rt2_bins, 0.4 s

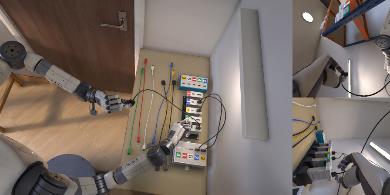R 588 -548 946, 60 -64 -49, 80 41 44, 21, tips 15 28 124, 24 65 125, 6 65 125, -10 40 66, -21 39 60. L 484 -273 1157, 58 -81 5, 68 45 -58, 0, tips 15 -38 124, 17 -55 126, 7 -45 63, -10 -43 56, -22 -42 51. Base. Camera 207 -480 2000, 37 17 -91, 50 -86 4

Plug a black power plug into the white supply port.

0 92 184 151 130 148 140 177 128 125 128 128 132 128 128 132 128 128 128 128 128 128 128 158 135 100 131 96 151 255 128 128 128 128 128 128 128 128 128 128 128 128 128 128 128 128 128 128
